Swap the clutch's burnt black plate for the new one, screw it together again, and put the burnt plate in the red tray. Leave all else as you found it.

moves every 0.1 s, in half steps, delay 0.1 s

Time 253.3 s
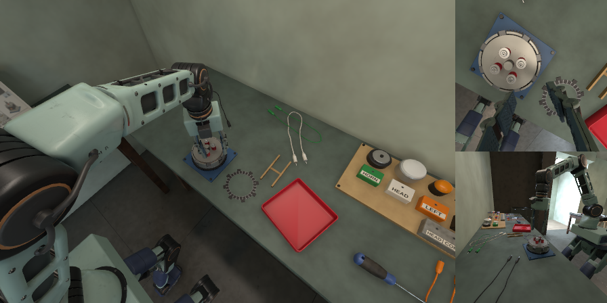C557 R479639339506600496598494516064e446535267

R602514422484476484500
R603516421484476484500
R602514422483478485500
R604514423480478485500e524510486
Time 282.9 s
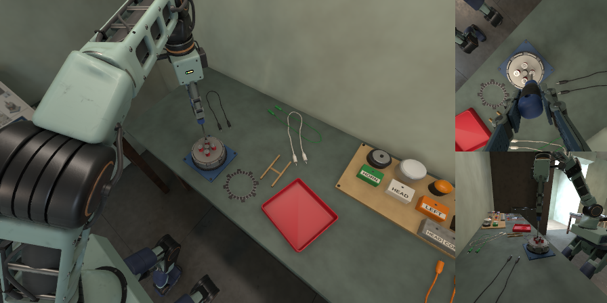C557 R469605359499600499465500594031e451541274

R500506500500500500500
hold
R500504500
R500504500500508500500
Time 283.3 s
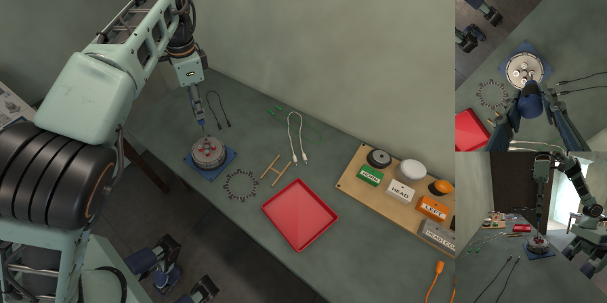C557 R469606359499600500464500593031e452541273

R499504498500548500500
R497506499499592498500
R497506499499614498500
R497506499497618499500
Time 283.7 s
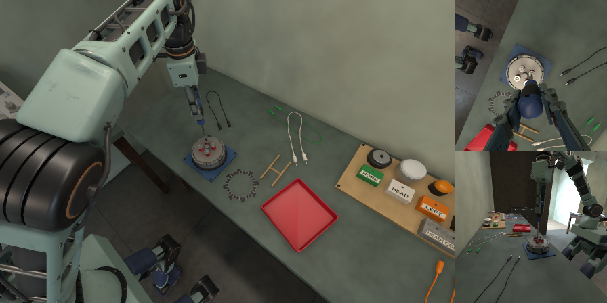C557 R468606358499600501508499600031e449539273

R498506501498616501500
R496506501499616498500
R496506501499616498500
R497506502499618498500
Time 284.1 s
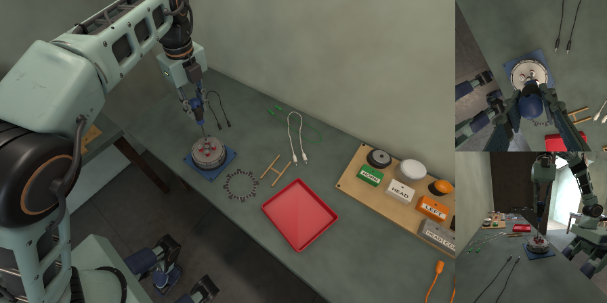C557 R468606358500600501581499558031e443536274

R498506504498618501500e486496507
R498506504498618501500
R498506504500616500500
R498506504500618500500
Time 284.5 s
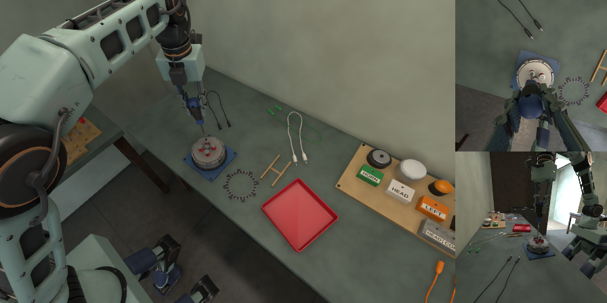C557 R467607359500600501599500487031e439535275

R499506503500618500500
R501506504500618500500
R499506503500618500500
R501506504500620500500
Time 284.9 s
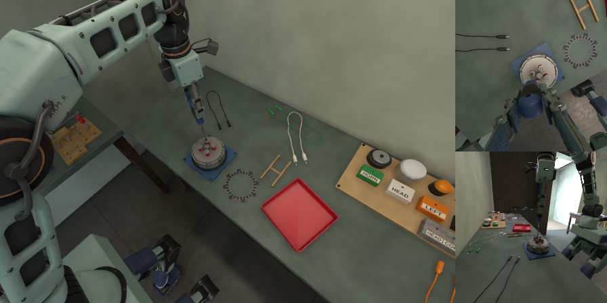C557 R467607359501600501555500416031e435534278

R501506502500618500500
R501506502500616500500
R501506502500618500500e491502508
R501506502500618500500
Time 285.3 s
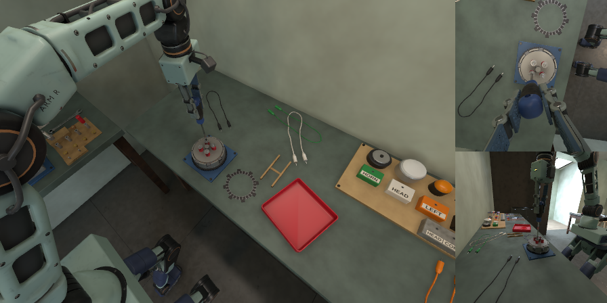C557 R468607360502600500461500408031e431534280

R501506502500616500500
R501504502500608500500
R500498500500570500500
R498490501500518500500
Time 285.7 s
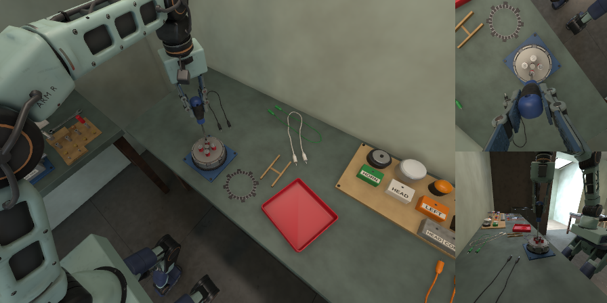C557 R468607360501600499409500458031e429534282

R498488501500456500500
R498494501501406502500
R497500499501386502500
R497498499500384500500
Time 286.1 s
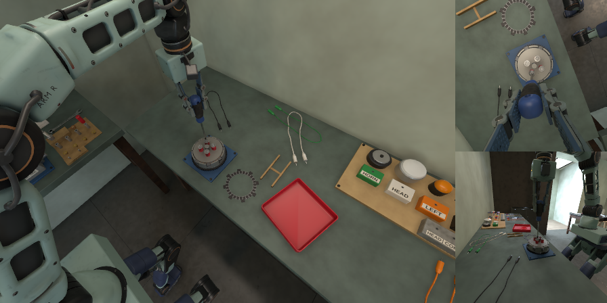C557 R468605360501600499430500428031e430534282

R497498499500382500500
R497500499501380502500e520500486
R498500497501382502500
R499498496500380500500
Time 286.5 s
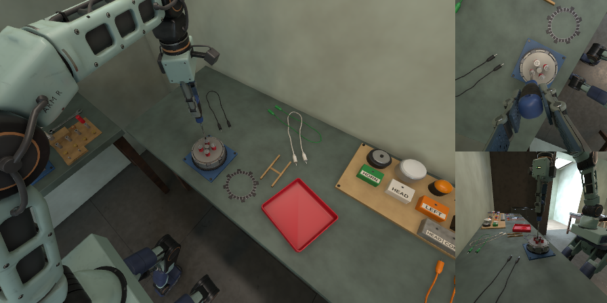C557 R467605360501600500512500401031e433534279

R499498498500382500500
R501500497500380500500
R501500497498382501500
R501498497500382500500
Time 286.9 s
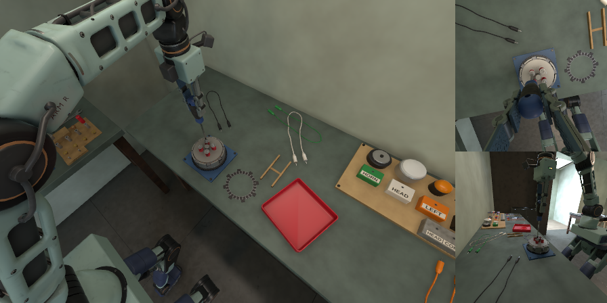C557 R467605359501600501585500447031e436534276

R501500497501380502500
R502500496501382502500e528508491
R503500498500380500500
R503498498500382500500
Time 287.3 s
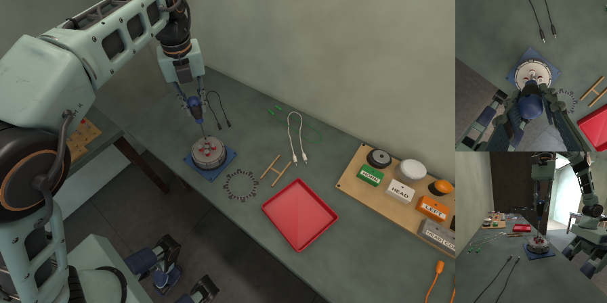C557 R468605359500600501594500534031e440535275

R502498499500382500500
R504500499500382500500
R503500501500380500500
R503500501501384502500
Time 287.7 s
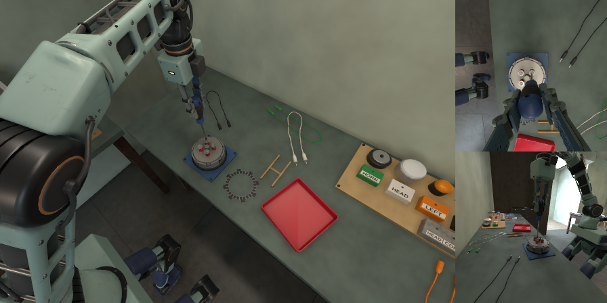C557 R468605358499600500533500594031e445537274

R504500502501400502500e529516499
R501502502500424500500
R501510502500456500500
R500516500500486500500
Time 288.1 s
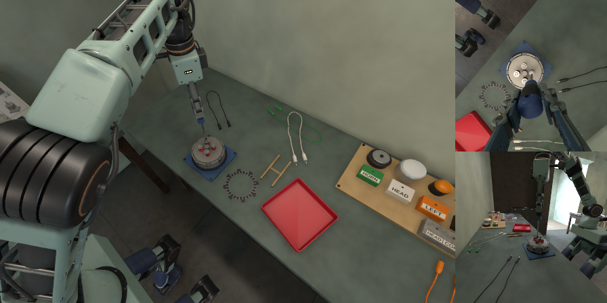C557 R469605359499600500467500594031e451540274

R500512500500498500500
hold
hold
R499506498500548500500
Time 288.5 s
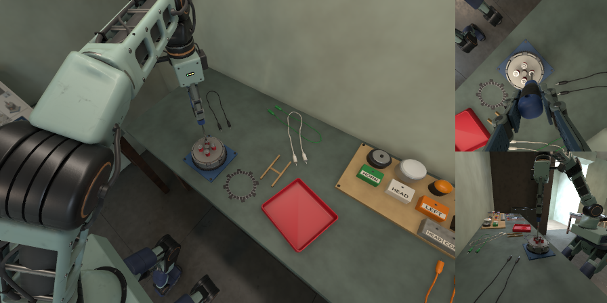C557 R468607359499600500464500593031e451540273

R499506498500596500500
R497508499499616498500
R497508499497618499500
R497508499497618499500
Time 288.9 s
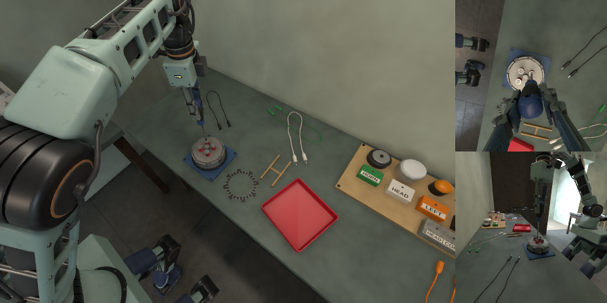C557 R468607358499600501518499598031e447538273

R497508499497616499500
R497508502497618499500e482494505
R497508502499616498500
R497508502500618500500
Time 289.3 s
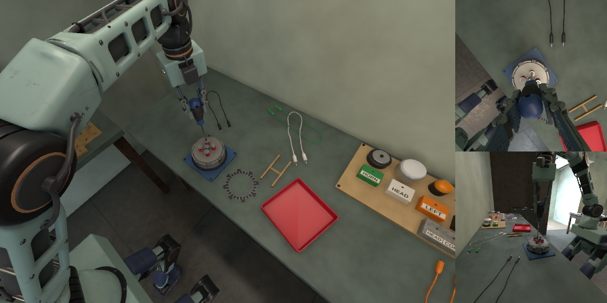C557 R468607359500600501592499540031e442536274

R498508504500618500500
R498508504498620501500
R499508503498618501500
R499508503500618500500
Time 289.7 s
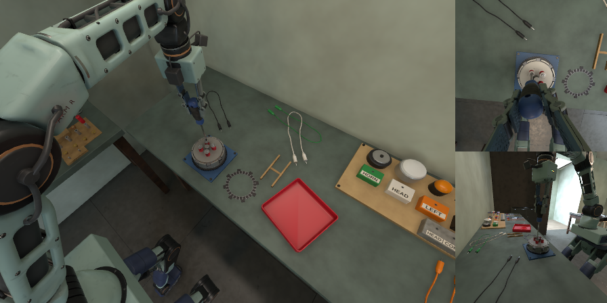C557 R467607359501600501590500456031e437534276

R499508503500616500500
R501508504500616500500
R501508504500618500500
R502508503500618500500
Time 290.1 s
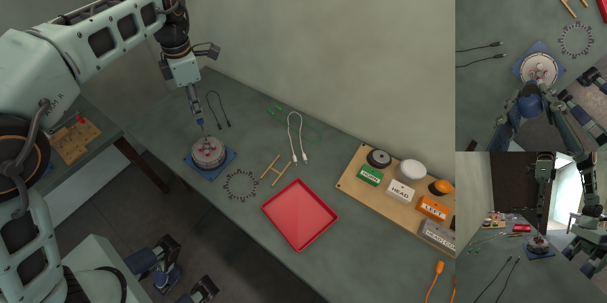C557 R468607359501600500524500403031e433534278

R502508503500616500500e493502507
R501508502500618500500
R503508501500618500500
R503508501500618500500
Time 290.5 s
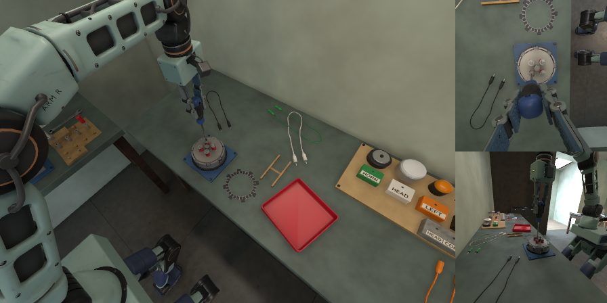C557 R468607360501600499442500419031e431534281

R501506502500610500500
R500498500499570498500
R498492501500518500500
R498490501500456500500
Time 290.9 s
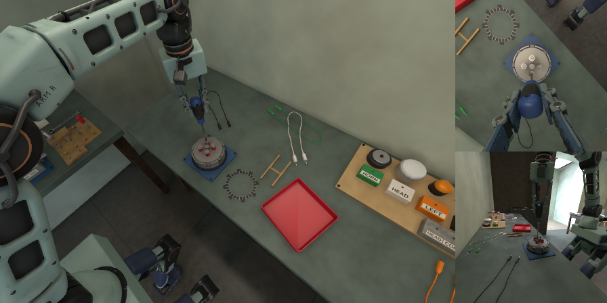C557 R468607360501600499406500467031e429534282

R498492501501406502500
R497498499500386500500
R497500499500384500500
R497498499501380502500
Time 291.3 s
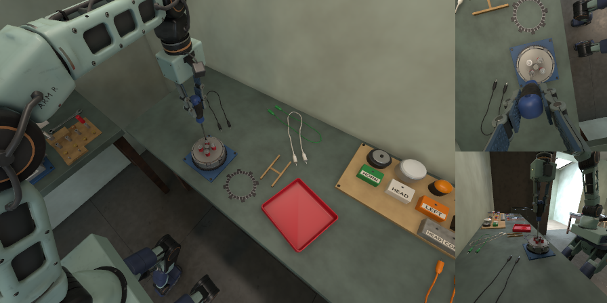C557 R468606360502600499447500415031e430534281

R499498498501382502500
R498500497500382500500e520500486
R498500497500382500500
R501500497498380501500
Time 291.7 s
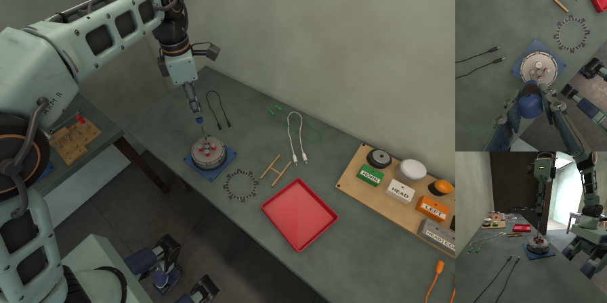C557 R467605360502600500522500402031e433534278

R501498497499382503500
R501498497501382502500
R499500496501382502500
R501500497500380500500
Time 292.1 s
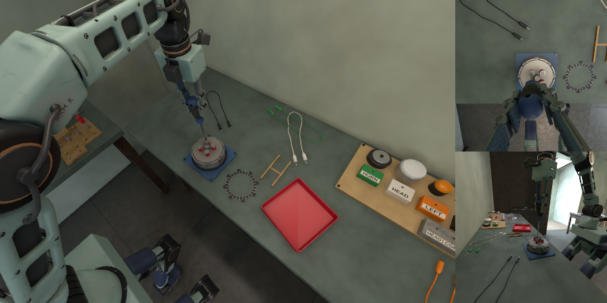C557 R467605359500600501594500467031e437534276

R503500498500380500500
R503500498500380500500
R503500498500382500500
R502498499501382502500e530512494
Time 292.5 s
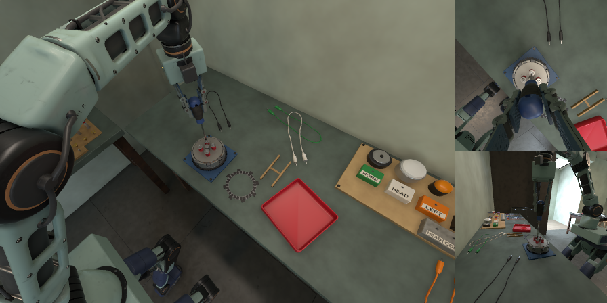C557 R468605358500600501584500554031e441535275

R503500501501382502500
R504500499501380502500
R501500502500384500500
R502498503500400500500
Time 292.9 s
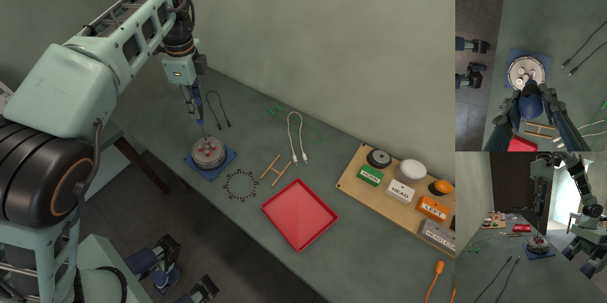C557 R468605358499600500511500599031e447538274

R501502502500422500500
R502510499500456500500
R500516500500484500500
R500512500
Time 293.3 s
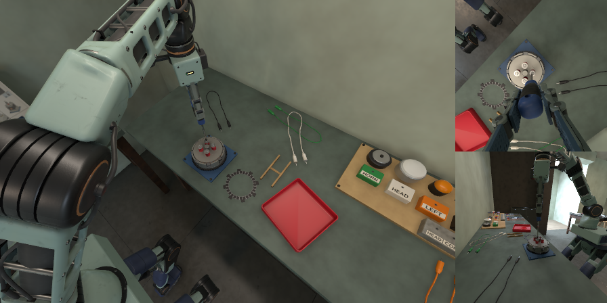C557 R469606359499600499464500593031e450540274

hold
hold
R502502499
R502494499
R500492500
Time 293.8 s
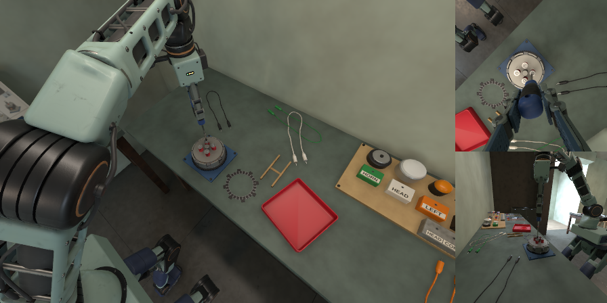C557 R469606358499600499463500593031e450540274

hold
R499498503
hold
hold
